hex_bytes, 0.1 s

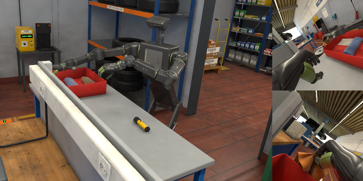R -603 664 1869, -46 71 -53, -46 -70 -54, 0, tips 15 45 122, 21 60 126, 4 59 125, -12 55 122, -28 55 109. L -176 590 1778, -38 91 18, 93 37 8, 32, tips 15 -24 124, 21 -70 125, 4 -70 125, -13 -71 121, -27 -73 109. Base. Camera 1670, 3 36 93, 100 -8 0

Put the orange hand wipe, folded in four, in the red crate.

7D27E47E980F7F580DFE8800800800800800800800800800800800800800800800800800800800800800AC6800800800800800800800800800800800800800800800800800800
